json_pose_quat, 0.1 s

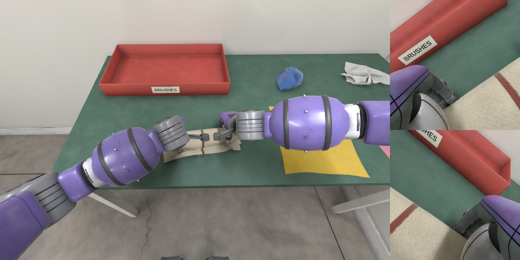R 489 -108 18, 0 0 -100, 99 14 0, 55, tips 14 8 125, 21 78 126, 4 78 126, -12 75 122. L 468 53 19, 0 0 -100, -99 -13 0, 59, tips 15 -4 124, 21 -78 126, 4 -78 126, -13 -77 122. Base. Head 0 55. Camera 139 0 548, 57 0 -82, 0 -100 0
{"right": {"position": [0.489, -0.108, 0.018], "rotation": [0.002, 0.657, 0.754, 0.001], "gripper": 0.055, "thumb": [0.014, 0.008, 0.125], "index": [0.021, 0.078, 0.126], "middle": [0.004, 0.078, 0.126], "ring": [-0.012, 0.075, 0.122]}, "left": {"position": [0.468, 0.053, 0.019], "rotation": [0.001, -0.753, 0.658, 0.000], "gripper": 0.059, "thumb": [0.015, -0.004, 0.124], "index": [0.021, -0.078, 0.126], "middle": [0.004, -0.078, 0.126], "ring": [-0.013, -0.077, 0.122]}, "base": [0.000, 0.000, 0.000], "head": [-0.002, 0.961]}

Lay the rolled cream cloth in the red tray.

{"right": {"position": [0.486, -0.109, 0.017], "rotation": [0.002, 0.658, 0.753, 0.001], "gripper": 0.042, "thumb": [0.015, 0.011, 0.125], "index": [0.021, 0.076, 0.125], "middle": [0.004, 0.076, 0.125], "ring": [-0.012, 0.072, 0.121]}, "left": {"position": [0.465, 0.053, 0.017], "rotation": [0.001, -0.753, 0.658, 0.001], "gripper": 0.044, "thumb": [0.015, -0.017, 0.124], "index": [0.021, -0.074, 0.125], "middle": [0.004, -0.077, 0.125], "ring": [-0.012, -0.075, 0.121]}, "head": [0.001, 0.961]}
